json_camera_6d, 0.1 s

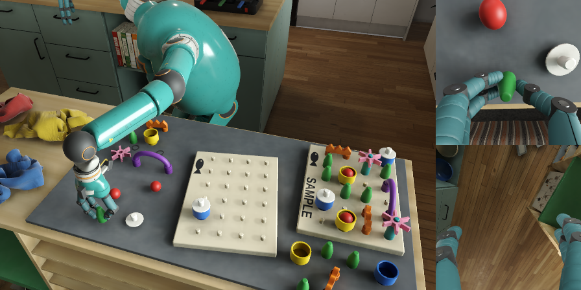R -654 -575 1618, 2 76 64, 14 64 -76, 126, tips 0 -75 146, 12 74 147, -12 74 147. L -309 181 970, -1 76 65, 92 27 -30, 15, tips 0 17 144, 12 -15 146, -12 -16 146. Base. Camera 1661, -2 -76 -65
{"right": {"position": [-0.654, -0.575, 1.618], "rotation": [0.990, -0.103, 0.095, 0.139, 0.636, -0.759], "gripper": 0.126, "thumb": [0.000, -0.075, 0.146], "index": [0.012, 0.074, 0.147], "middle": [-0.012, 0.074, 0.147]}, "left": {"position": [-0.309, 0.181, 0.970], "rotation": [0.401, -0.598, 0.694, 0.916, 0.266, -0.299], "gripper": 0.015, "thumb": [0.000, 0.017, 0.144], "index": [0.012, -0.015, 0.146], "middle": [-0.012, -0.016, 0.146]}, "base": [0.000, 0.000, 0.000]}

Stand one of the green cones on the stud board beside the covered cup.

{"right": {"position": [-0.654, -0.575, 1.618], "rotation": [0.990, -0.103, 0.095, 0.139, 0.636, -0.759], "gripper": 0.126, "thumb": [0.000, -0.075, 0.146], "index": [0.012, 0.074, 0.147], "middle": [-0.012, 0.074, 0.147]}, "left": {"position": [-0.314, 0.153, 0.969], "rotation": [0.392, -0.600, 0.697, 0.920, 0.261, -0.293], "gripper": 0.000, "thumb": [0.000, -0.009, 0.131], "index": [0.012, 0.006, 0.137], "middle": [-0.012, 0.004, 0.137]}, "base": [0.000, 0.000, 0.000]}
